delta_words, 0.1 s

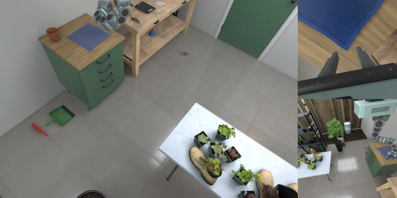R -307 1307 1712, 0 100 0, -19 0 98, 50. Base. Camera 2268, 6 83 56, 100 -7 0

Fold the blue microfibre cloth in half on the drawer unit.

R left 2 down 15 near 3 tipaway 0 B500500500
